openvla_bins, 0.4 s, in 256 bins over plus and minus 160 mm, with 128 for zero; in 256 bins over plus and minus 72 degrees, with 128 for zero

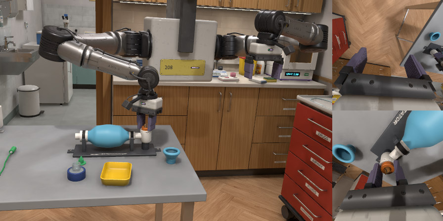R -70 53 1124, -6 96 28, -89 -18 43, 31. L 326 -122 1073, -6 96 29, -97 2 -26, 94. Base. Camera 474, 6 -96 -29

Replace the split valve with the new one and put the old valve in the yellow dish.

128 121 126 128 128 128 3 128 128 128 128 128 128 255 128 128 128
